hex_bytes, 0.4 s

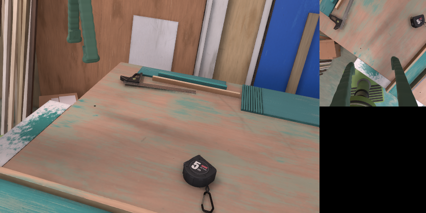R -191 268 732, 0 100 0, 49 0 -87, 140. Camera 518, 4 51 86, 100 -9 0

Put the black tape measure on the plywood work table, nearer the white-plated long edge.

8FA9C78467FA872A83000
